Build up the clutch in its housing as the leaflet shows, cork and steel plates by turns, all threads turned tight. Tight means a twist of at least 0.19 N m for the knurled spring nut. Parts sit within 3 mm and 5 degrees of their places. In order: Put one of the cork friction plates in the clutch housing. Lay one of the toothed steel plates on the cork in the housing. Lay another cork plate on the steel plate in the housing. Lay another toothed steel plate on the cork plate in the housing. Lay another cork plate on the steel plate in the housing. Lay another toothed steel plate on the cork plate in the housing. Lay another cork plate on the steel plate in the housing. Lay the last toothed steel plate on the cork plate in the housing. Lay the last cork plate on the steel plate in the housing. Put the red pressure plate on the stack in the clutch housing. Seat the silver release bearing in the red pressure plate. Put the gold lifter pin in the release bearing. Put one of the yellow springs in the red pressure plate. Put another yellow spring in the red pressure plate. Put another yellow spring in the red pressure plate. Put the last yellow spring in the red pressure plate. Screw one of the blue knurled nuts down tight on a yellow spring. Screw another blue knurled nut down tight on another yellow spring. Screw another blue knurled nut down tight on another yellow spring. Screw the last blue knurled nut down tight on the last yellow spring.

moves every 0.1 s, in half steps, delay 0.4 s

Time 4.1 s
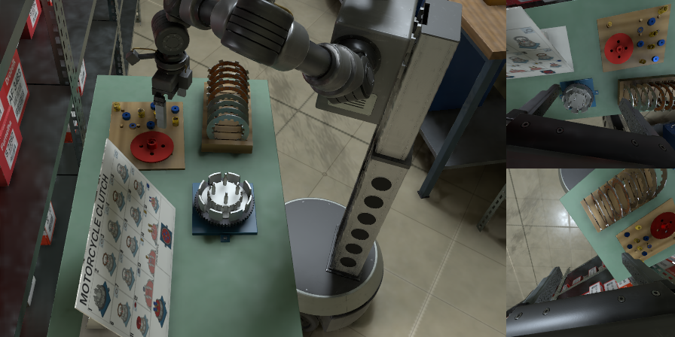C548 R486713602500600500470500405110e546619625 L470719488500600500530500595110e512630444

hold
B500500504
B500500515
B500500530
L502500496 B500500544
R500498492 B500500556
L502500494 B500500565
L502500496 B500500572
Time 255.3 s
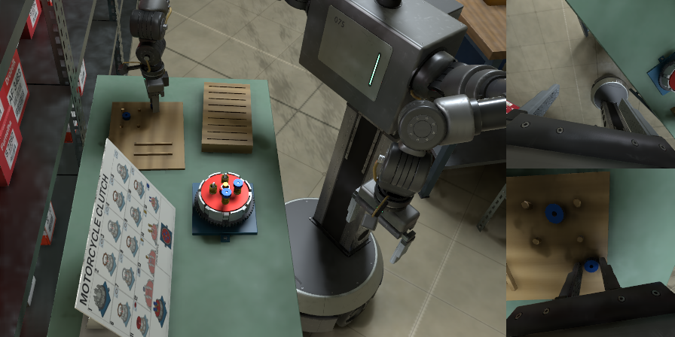C548 R448786564500600500472500596032e461686615 L578720402500600500438500579110e637630411

hold
hold
hold
hold
hold
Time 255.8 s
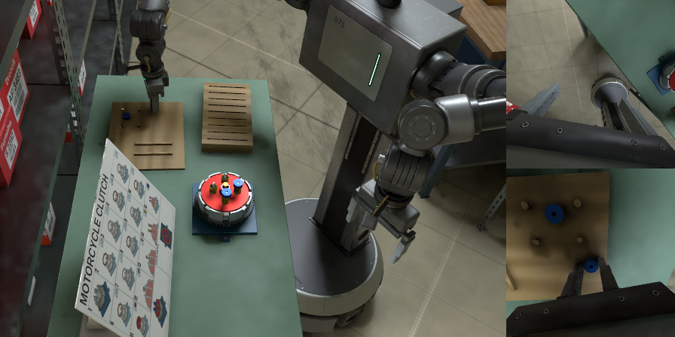C548 R448787564500600500472500596024e461686615 L578719402500600500438500579110e637630411

hold
R500484500
R500464498
R504440492500492502500
R514428478500478500500
R528430446500448500500
R542444414500420500500e486458428
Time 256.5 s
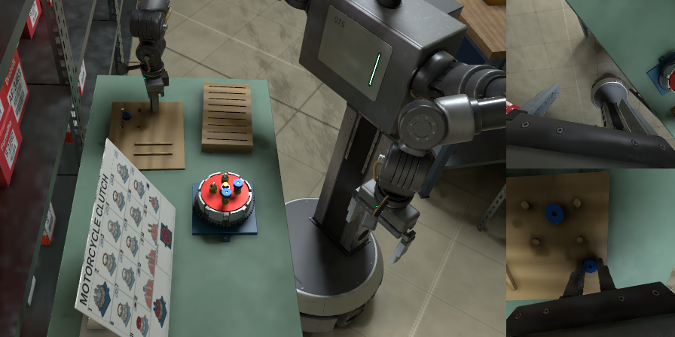C548 R448786564500600500472500596023e461686615 L578719402500600500438500579110e637630411

R551452394502400500500
R555456388502394500500
R555458388500392500500
R557456388498392498500e503458388
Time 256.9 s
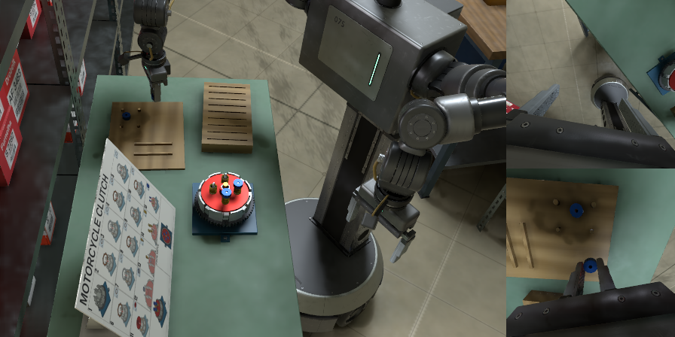C548 R451772559500600499456500590023e461679614 L578719402500600500438500579110e637630411

R557458390500392498500
R555458388500392500500
R557464384500390500500
R557472382500390500500
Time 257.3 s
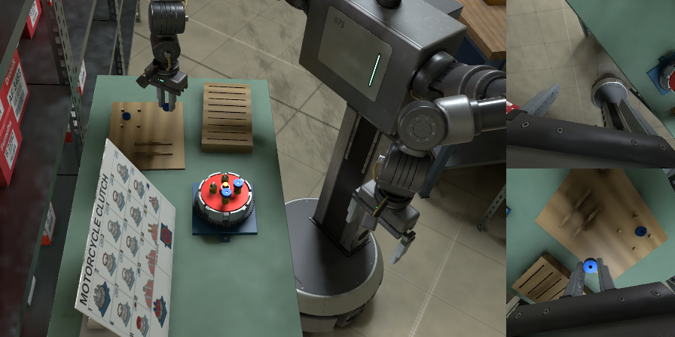C548 R462763537499600500406499535023e459671592 L578720402500600500438500579110e637630411

R559486384500390500500e543476380
R559496382498390498500e551482382
R559502384498392498500
R557506384498392500500
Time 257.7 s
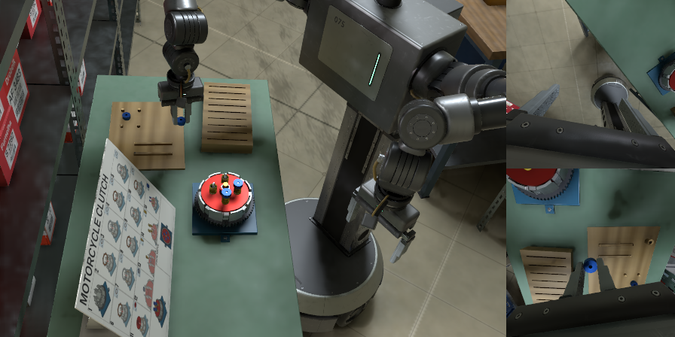C548 R476754511500600501413500451023e465661562 L578719402500600500438500579110e637630411

R553510392498398500500
R548514406500410500500
R532518438500438500500
R516518470498468500500
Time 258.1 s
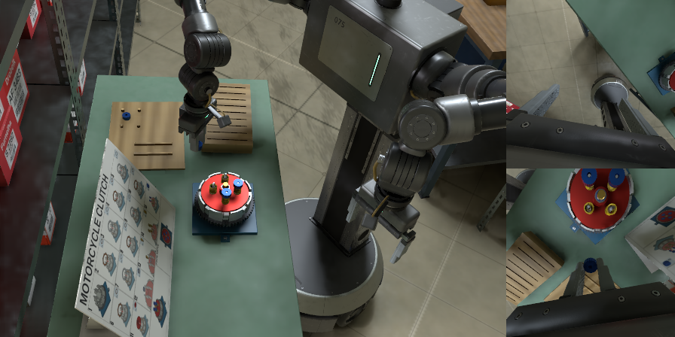C548 R487753489500600500464500407023e473659544 L578720402500600500438500579110e637630411

R502512494498488500500
hold
hold
hold
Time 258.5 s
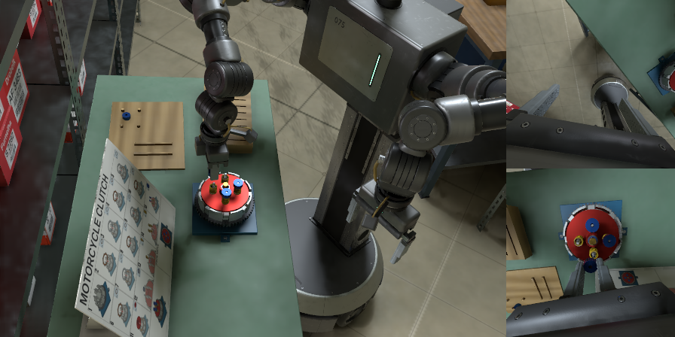C548 R497756470500600501525501403023e487660525 L578720402500600500438500579110e637630411

hold
hold
R500504502
R500510502
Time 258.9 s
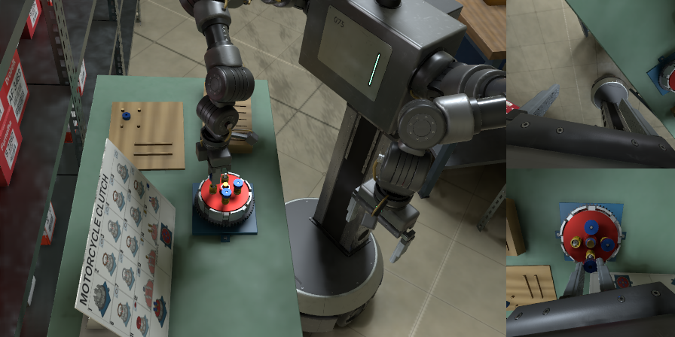C548 R497757469500600500530500405023e487661525 L578719402500600500438500579110e637630411

R500518500
R500522500
R500520500
R500514500
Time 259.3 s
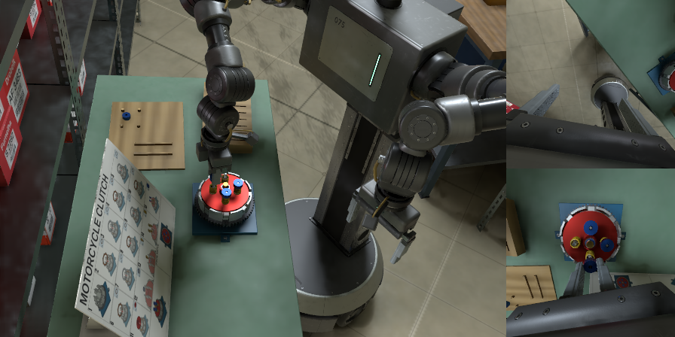C548 R497758469500600500530500405023e487661525 L578720402500600500438500579110e637630411

hold
hold
hold
hold
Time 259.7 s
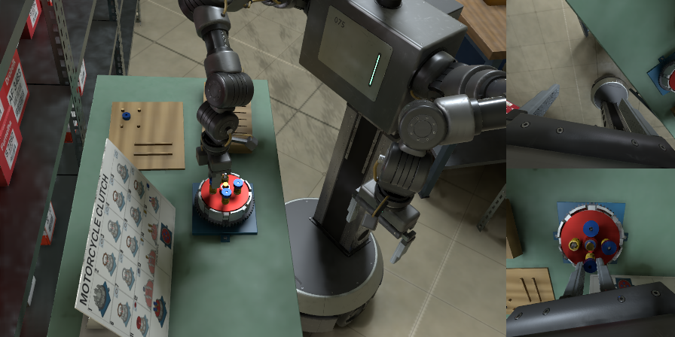C548 R497762469500600500530500405022e487664524 L578720402500600500438500579110e637630411

R500498500500548500500
R500498500500598500500
R500498500500622500500
R500498500500624500500
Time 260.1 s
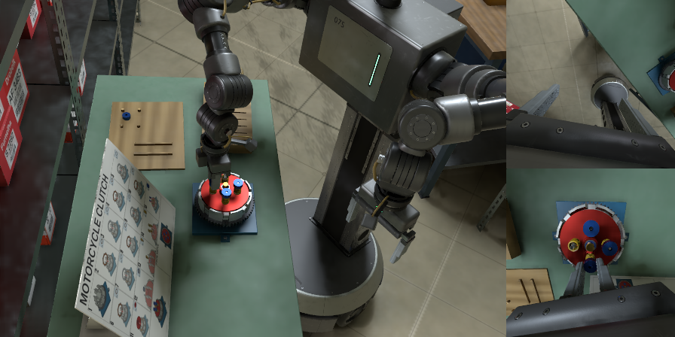C548 R497763469500600500530500405022e487664524 L578719402500600500438500579110e637630411

R500498500500624500500
R500498500500624500500e498506500
R500498500500624500500
R500498498500624500500e502498498
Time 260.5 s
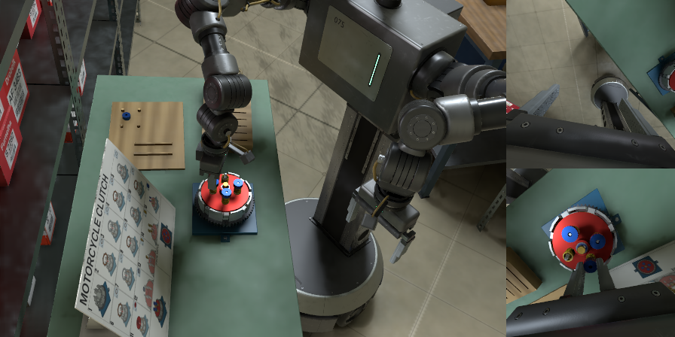C548 R497763469500600500466500406022e485668524 L578719402500600500438500579110e637630411

R500498498500624500500e502498498
R500498498500622500500e502498498
R500498498500624500500e504492498
R500498498500624500500
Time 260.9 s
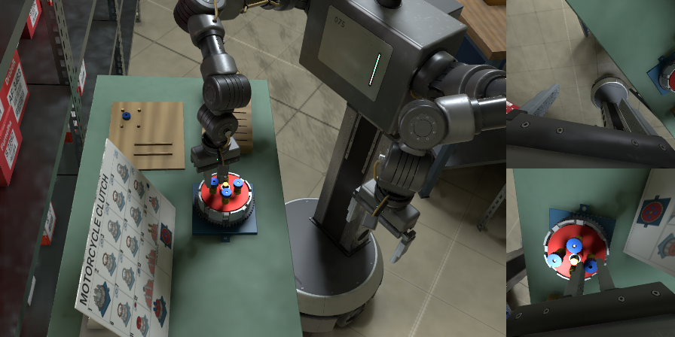C548 R497763469500600500406500467022e483671525 L578719402500600500438500579110e637630411

R500498498500624500500e502494500
R498498498500622500500
R498498500500622500500e500498500
R498498500498624500500e498500502
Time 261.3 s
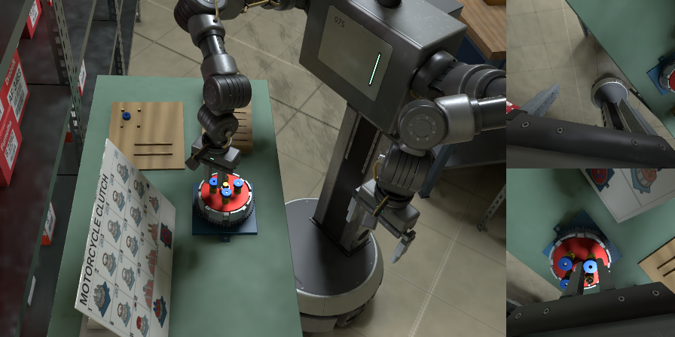C548 R497763469500600500415500552022e484671525 L578719402500600500438500579110e637630411

R498498500500624500500e500494502
R498498500500624500500e502494500
R498498500500622500500e500500500
R498498500500624500500e500498500
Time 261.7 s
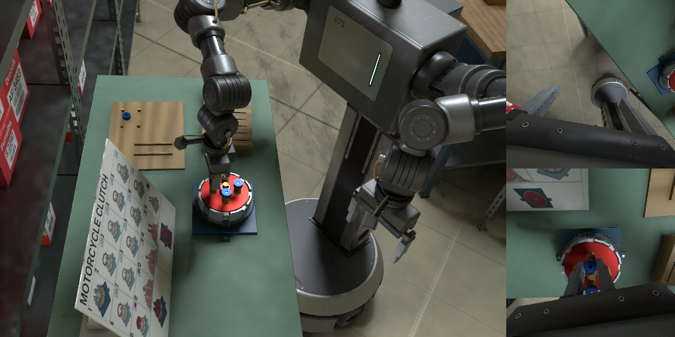C548 R498763469500600500496500600022e483672525 L578719402500600500438500579110e637630411

R498496500500624500500e500498500
R498496500500624502500e502498498
R500496500500622500500e500500500
R500496500500622500500e500500500
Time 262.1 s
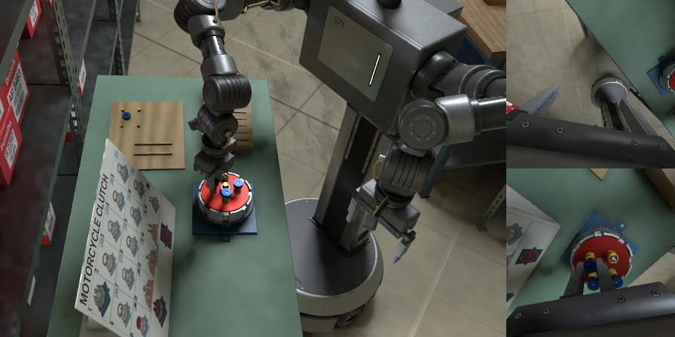C548 R497763469500600500567500574022e484671525 L578719402500600500438500579110e637630411

R500496500500622500500
R500496500500616500500e494512504
R500496502500574500500
R500496500500530500500
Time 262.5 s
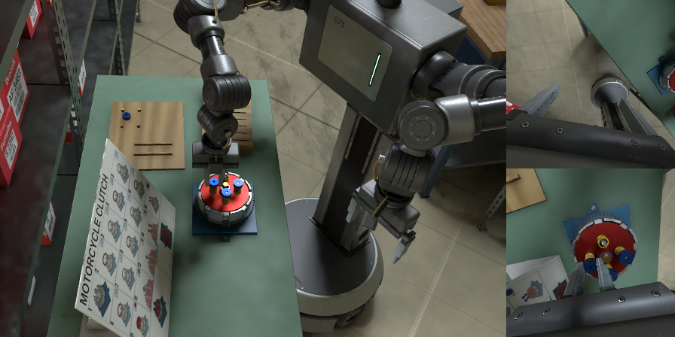C548 R497763469500600500600500495022e483672525 L578720402500600500438500579110e637630411

hold
hold
hold
R500496500500450500510
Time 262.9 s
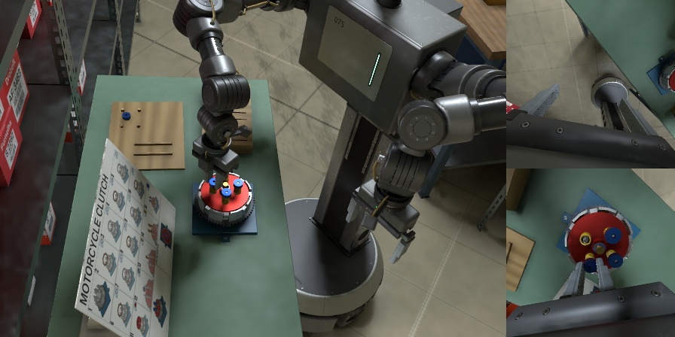C548 R497763469500600500576500435022e483674525 L578720402500600500438500579110e637630411

R500496500500400500509
R500496500500378500500
R500496502500376500500e510468498
R500500502500376500500
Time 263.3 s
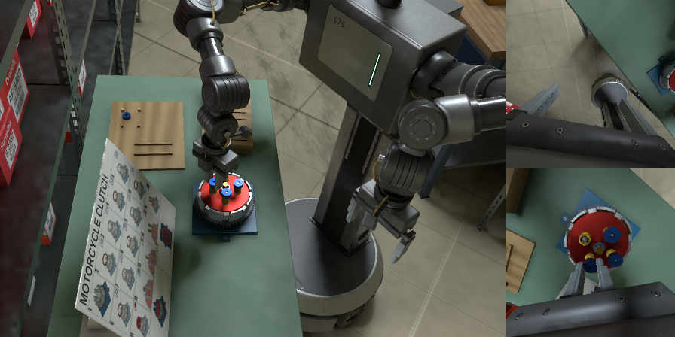C548 R497763469500600500577500436022e483674525 L578719402500600500438500579110e637630411

R500500502500376500500e514468496
R500500500500376500500
R502500502500376500500
R502500500500378500500e518470494
